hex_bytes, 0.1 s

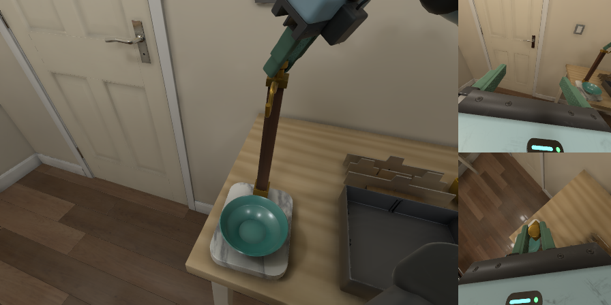R 75 120 340, -35 86 37, 76 2 65, 22. L -432 111 0, 13 10 99, 98 13 -14, 110. Base. Head -26 41. Camera 446, 0 65 76, 100 0 0

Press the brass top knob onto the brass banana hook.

7F3800815800800800FF0800800800800800800000800800800800800
